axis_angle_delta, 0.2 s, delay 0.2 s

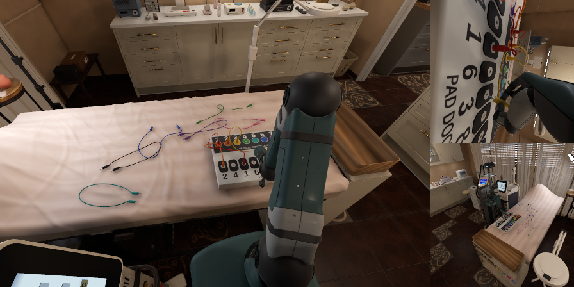R 498 -208 83, 30 -70 -64, 92 39 0, 0, tips 18 37 106, 19 57 107, 7 46 62. Base. Head -12 49. Camera 17 156 798, 64 -14 -75, -21 -98 0

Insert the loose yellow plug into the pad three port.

position: 0.7 -0.2 -0.8; rotation: 0.54 -0.28 0.80 0.2; thumb: 0.0 1.0 -0.5; index: 0.2 -0.9 -0.4; middle: 0.0 0.0 0.0
base: 0.0 0.0 0.0
